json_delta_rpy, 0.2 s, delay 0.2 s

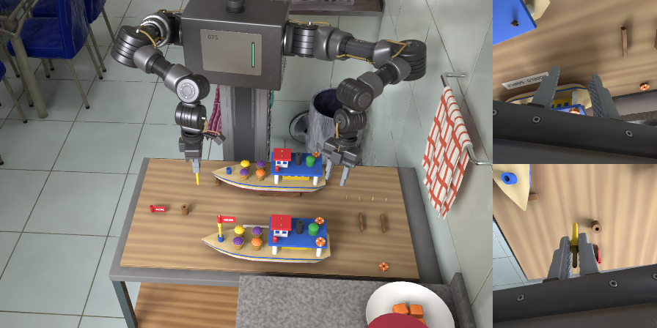R 551 -28 181, 1 1 -100, 98 19 1, 11. L 508 406 164, 22 -8 -97, 42 91 2, 41. Base. Camera 1661 355 1328, -70 -14 -70, -19 98 -1

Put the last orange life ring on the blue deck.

{"right": {"position": {"x": -28.5, "y": 20.6, "z": -1.4}, "rotation": {"roll": 0.4, "pitch": 0.4, "yaw": 7.9}, "grip": 0.00}, "left": {"position": {"x": 35.0, "y": 29.7, "z": -15.3}, "rotation": {"roll": -0.4, "pitch": -1.1, "yaw": 7.4}}}
